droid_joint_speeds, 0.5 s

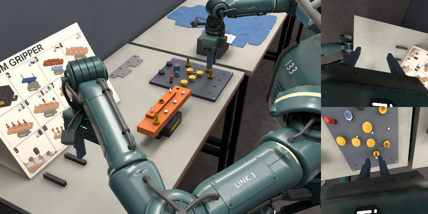R joints 89 67 -89 110 -90 90 -138, 424 -317 70, 0 0 -100, 0 -100 0, 23. L joints 90 67 -72 102 93 -108 -56, 435 362 172, 1 1 -100, 100 -2 1, 76. Torso joints 257. Base. Camera 75 758 699, 37 -71 -60, -89 -46 0

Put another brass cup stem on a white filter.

[-0.03, 0.02, -0.01, 0.00, -0.02, -0.03, -0.03, 0.79, 0.00, 0.00, 0.00, 0.00, 0.00, 0.00, 0.00, 0.31, 0.000, 0.000, 0.000, 0.000]
